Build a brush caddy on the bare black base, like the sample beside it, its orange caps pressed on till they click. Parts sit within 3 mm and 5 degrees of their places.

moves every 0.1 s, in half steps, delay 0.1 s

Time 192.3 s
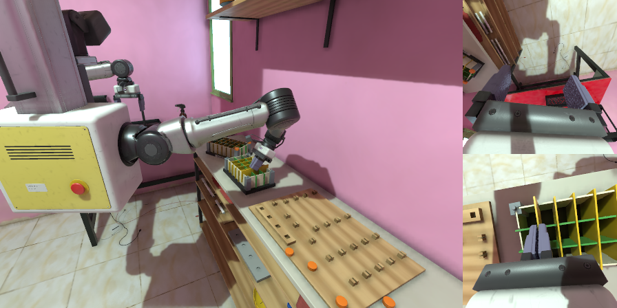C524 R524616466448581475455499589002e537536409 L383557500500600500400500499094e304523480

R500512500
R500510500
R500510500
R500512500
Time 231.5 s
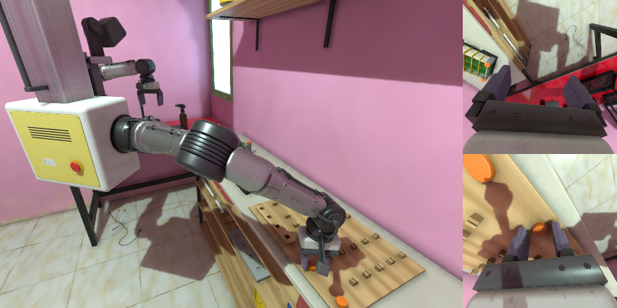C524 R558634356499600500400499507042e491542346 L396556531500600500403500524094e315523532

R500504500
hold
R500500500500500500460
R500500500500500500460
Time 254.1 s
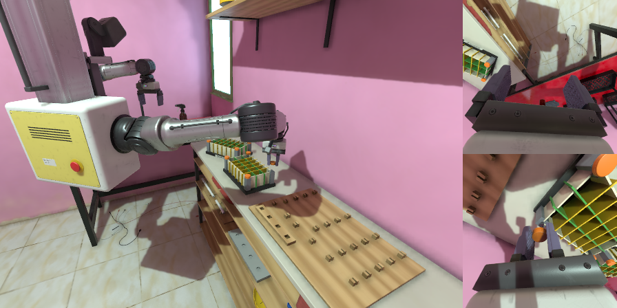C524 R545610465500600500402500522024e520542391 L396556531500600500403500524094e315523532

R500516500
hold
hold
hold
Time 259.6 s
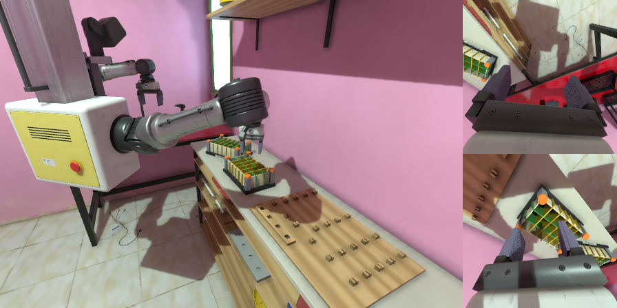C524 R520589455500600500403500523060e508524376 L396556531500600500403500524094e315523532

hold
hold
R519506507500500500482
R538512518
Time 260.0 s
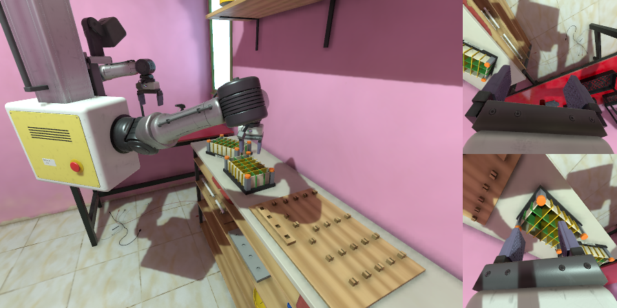C524 R521590455500600500403500523060e509524376 L396557531500600500403500524094e315523532

R564520528
R585528536
R592538539
R585544536500498500500
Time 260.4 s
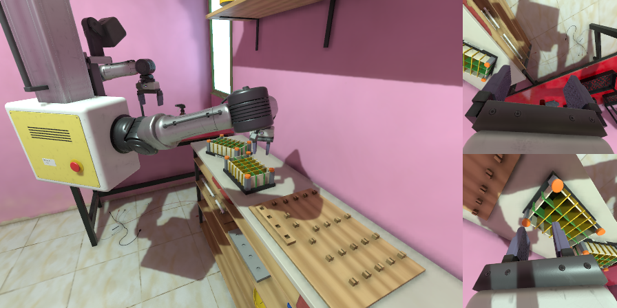C524 R534594461500600500403500523042e513529382 L396556531500600500403500524094e315523532

R560552527
R534556516
R515548506
R506532500
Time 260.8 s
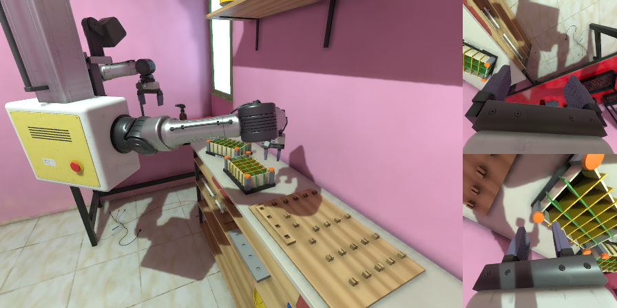C524 R545605466499600500402499522042e519540390 L396556531500600500403500524094e315523532

R502516501
hold
hold
hold
R500512500498502499500
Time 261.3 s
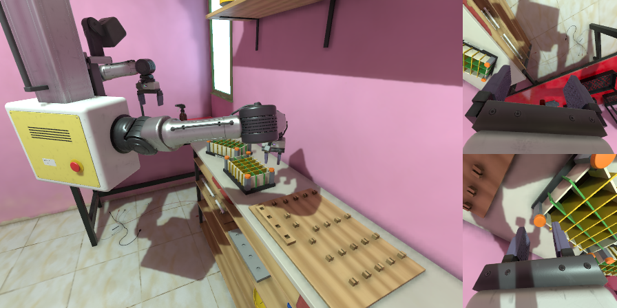C524 R545607466500600500402500522042e520541391 L396556531500600500403500524094e315523532

R500526500
R498540499
R499542497
R501534498
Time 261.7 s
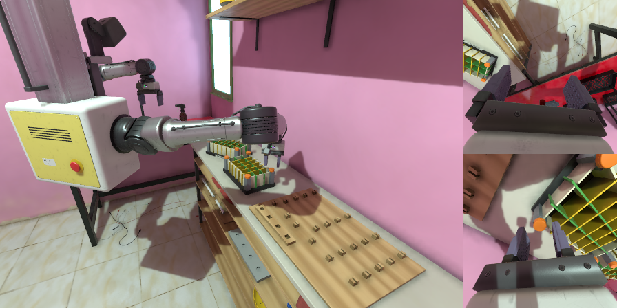C524 R545613466500600499403500523042e520543392 L396556531500600500403500524094e315523532

R500524500
hold
hold
hold
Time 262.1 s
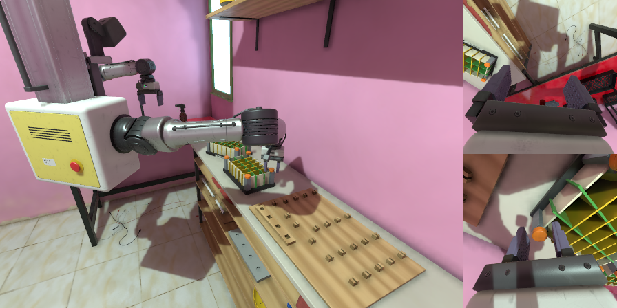C524 R545617466500600499403500523042e521544393 L396557531500600500403500524094e315523532

R502500501500500500460
R502500501500500500460
R500500500500500500460
hold
R500500500500500500462
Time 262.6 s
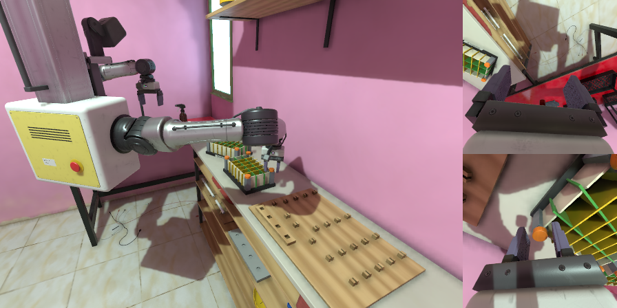C524 R545617466500600499403500523033e521544393 L396557531500600500403500524094e315523532

R500500500
hold
hold
R500494500
R500486500
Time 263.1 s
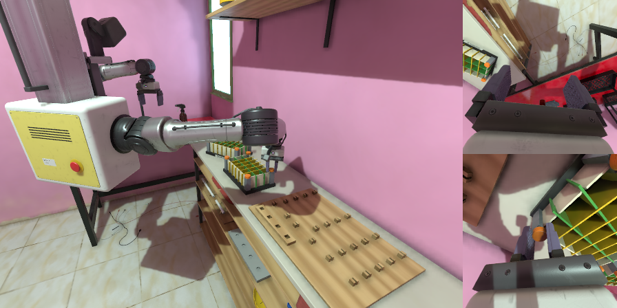C524 R545617466500600499403500523024e521544393 L396557531500600500403500524094e315523532

R500480500
R500482500
R500488500
R500494500
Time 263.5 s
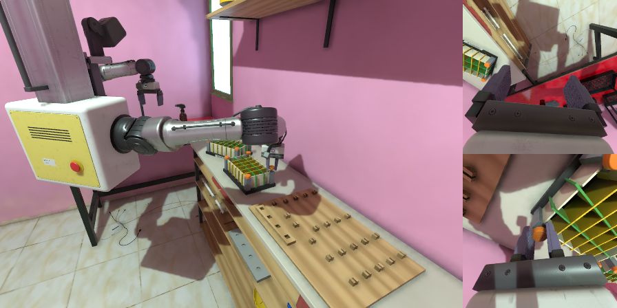C524 R545614466500600500403500523024e520543392 L396557531500600500403500524094e315523532

hold
hold
hold
R500504500503500499500
R498506499504500500500
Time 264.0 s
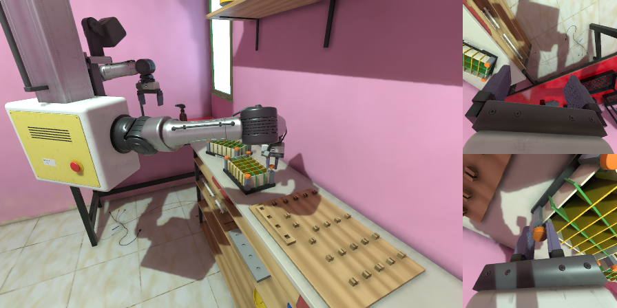C524 R545613466500600499403500523024e520543392 L396557531500600500403500524094e315523532

R499508497504500500500
R501510498
R500512500
R499512502
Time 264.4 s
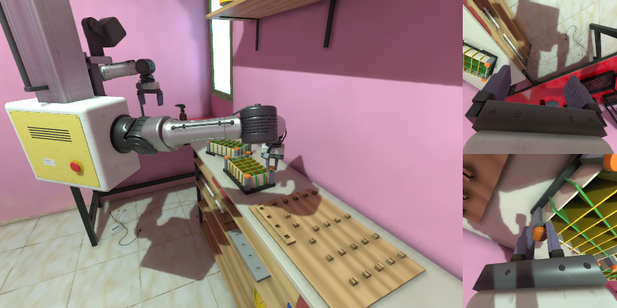C524 R545615465500600502403500523024e520542391 L396557531500600500403500524094e315523532

R500512500
R500512500
R498510499
R496510499499500502500
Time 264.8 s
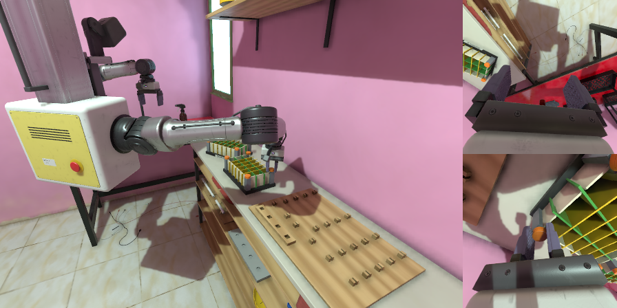C524 R545617466501600502403500523024e520543392 L396557531500600500403500524094e315523532

R494514498
R493518497
R491522496497500503500
R489526496
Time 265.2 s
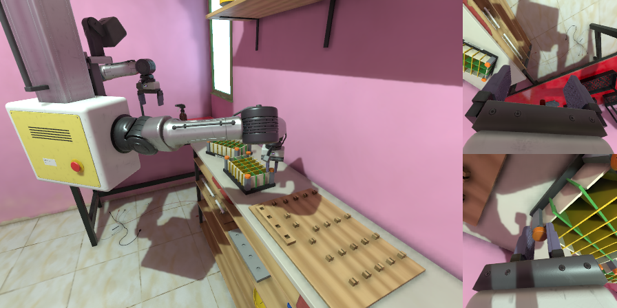C524 R545617466500600502403500523024e520543392 L396556531500600500403500524094e315523532

R487528495
R485532494499500504500
R483536493498500506500
R483536493
